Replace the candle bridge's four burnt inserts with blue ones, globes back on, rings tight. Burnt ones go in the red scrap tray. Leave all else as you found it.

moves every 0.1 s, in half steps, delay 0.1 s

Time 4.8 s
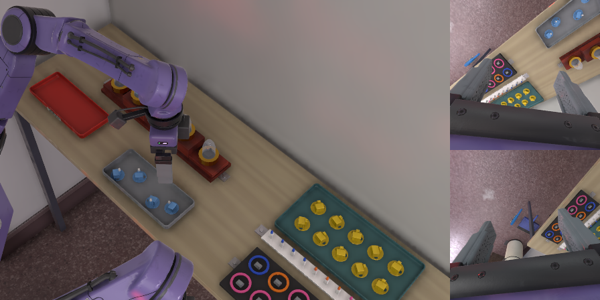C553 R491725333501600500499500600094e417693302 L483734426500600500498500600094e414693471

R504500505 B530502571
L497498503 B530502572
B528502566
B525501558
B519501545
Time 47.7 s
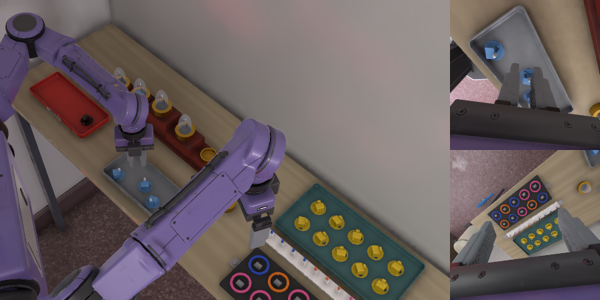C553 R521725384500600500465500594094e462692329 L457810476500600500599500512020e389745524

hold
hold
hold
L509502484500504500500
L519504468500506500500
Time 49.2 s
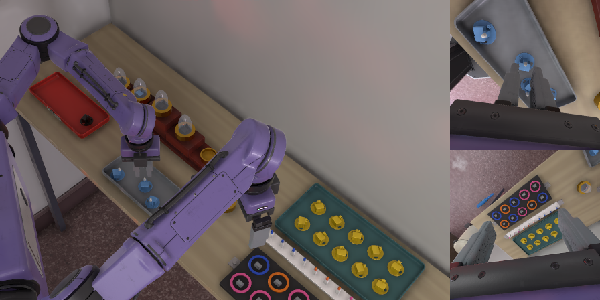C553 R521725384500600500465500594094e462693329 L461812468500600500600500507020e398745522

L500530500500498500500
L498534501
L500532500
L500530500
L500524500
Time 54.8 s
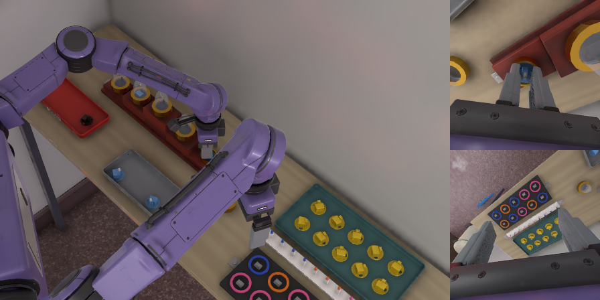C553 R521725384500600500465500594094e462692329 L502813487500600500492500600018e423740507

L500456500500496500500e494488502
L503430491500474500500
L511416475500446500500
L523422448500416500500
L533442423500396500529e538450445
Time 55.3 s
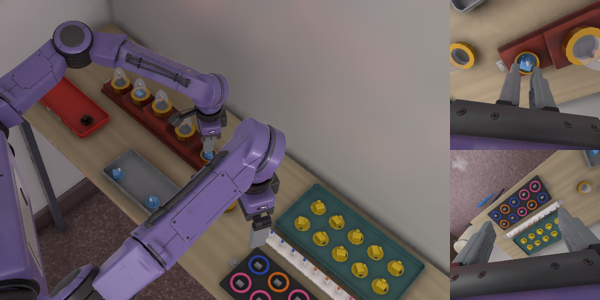C553 R521725385500600500465500594094e462692329 L503801485500600500474500597018e423735506

L546474400500380500500e552464428
L551502388500370500500e562476414
L551526388500372500500e562488407
L545540401499382498500e555498414
L533548423499412498500
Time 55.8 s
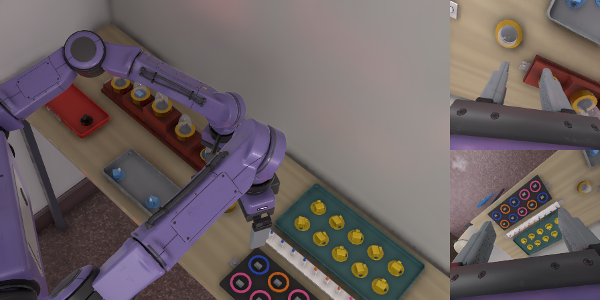C553 R521725384500600500465500594094e462692329 L513799464499600500409499541047e434727491

L523548448499442498500
L512536473499472498500
hold
hold
hold
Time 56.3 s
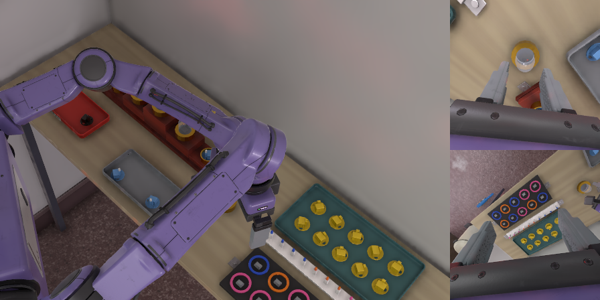C553 R521725384500600500465500594094e462692329 L517806455500600500400500508047e440729481

L498500501500500500500
hold
L500514500
L500538500
L500558500
L500566500e511536501
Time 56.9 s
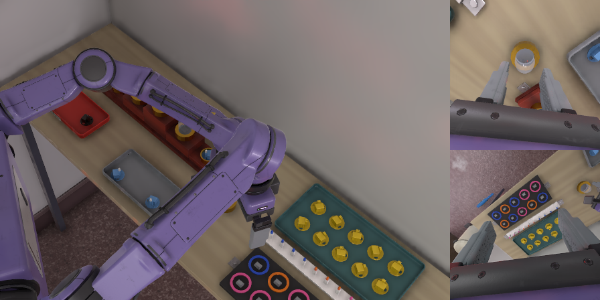C553 R521725384500600500465500594094e462692329 L517808455500600500400500508047e440730481

L500558500
L500548500
L500532500
L500518500
hold
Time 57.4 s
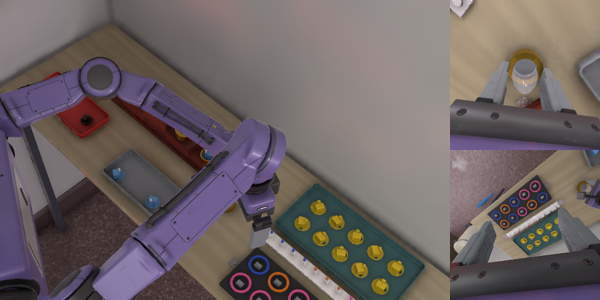C553 R521725384500600500465500594094e462692329 L517820455500600500400500508047e442736480

hold
L500500500500500500496
hold
L500498500500500500496
hold
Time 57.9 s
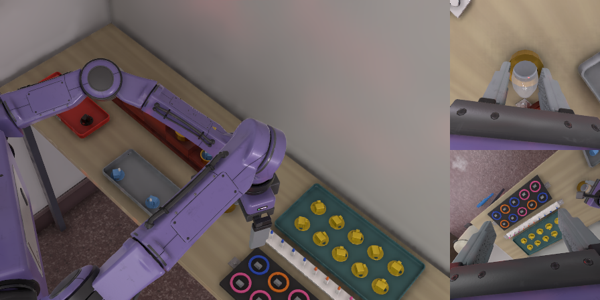C553 R521725384500600500465500594094e462692329 L517821455500600500400500508043e442737480

L500500500500500500496
hold
L500500500500500500496
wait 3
L498480501500500500506
L498458501
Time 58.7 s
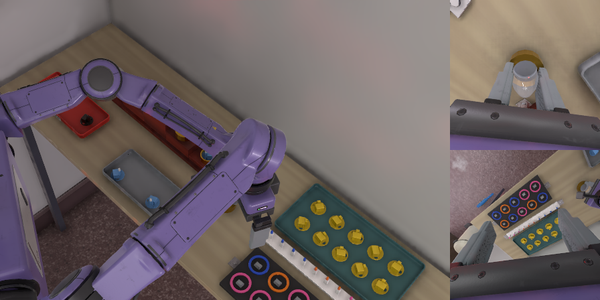C553 R521725384500600500465500594094e462692329 L517821455500600500400500508035e442737480

L497426509500494500500
L492406520500488500500e477452518
L485392537500482500500e467444528
L478388554500478500500e459442535
L471390571500476500500e453442541
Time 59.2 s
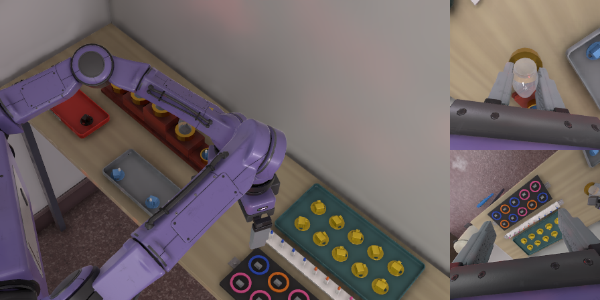C553 R521725384500600500465500594094e462693329 L515804459500600500400500501035e439729483

L466400581499474503500
L462416589499474503500
L462438593501474502500
L464472588500478500500
L469506578500480500500e465500541
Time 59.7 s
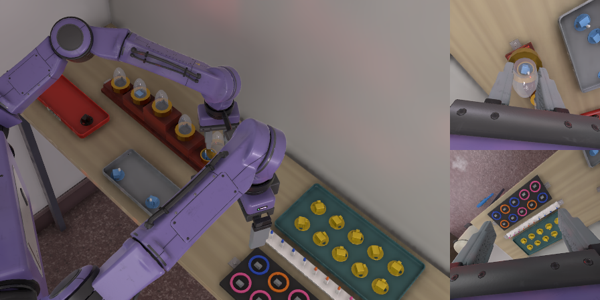C553 R521725384500600500465500594094e462692329 L508785477500600500402500482035e428718492

L476548561500482500500e481518536
L483576544501482502500e493530528
L489590525501486502500e504532518
L495586510e510532511
L499570503
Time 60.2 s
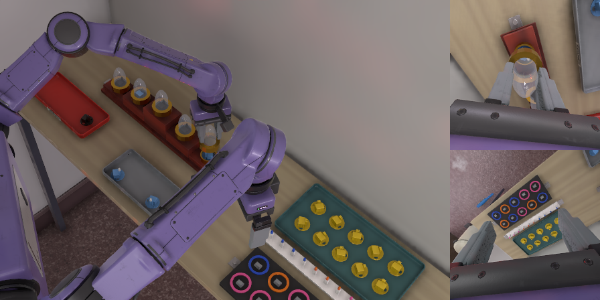C553 R521725385500600500465500594094e462693329 L504797488499600500405499470035e424721499

L500552500
L500530500
hold
hold
hold
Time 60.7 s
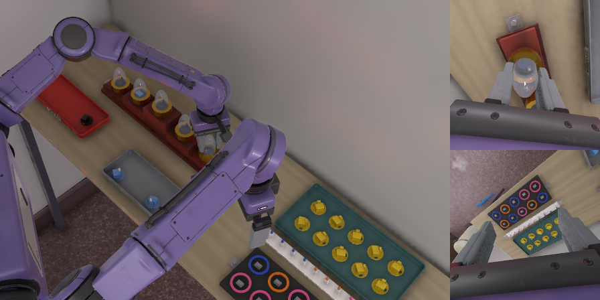C553 R521725384500600500465500594094e462692329 L504806488500600500405500470035e426724499

L499504498
L500508500
L500514500500498500500
L500514500
L500514500
L500514500
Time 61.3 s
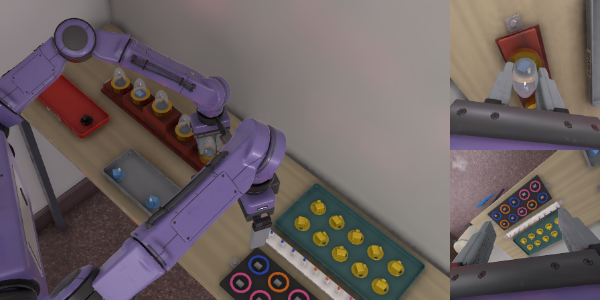C553 R521725384500600500465500594094e462692329 L504808488500600500405500469035e426725499

hold
hold
hold
L500504500500500500490
L500508500
hold
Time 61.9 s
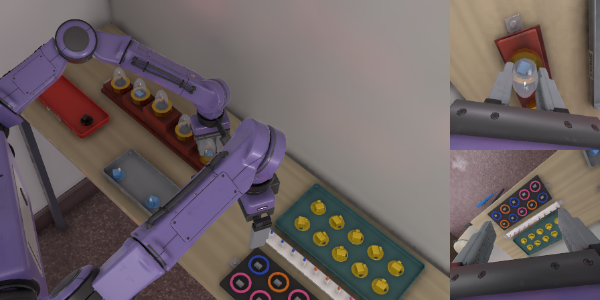C553 R521725384500600500465500594094e462692329 L504810488500600500405500469034e426726499

L499504498500500500528
hold
hold
hold
L500502500
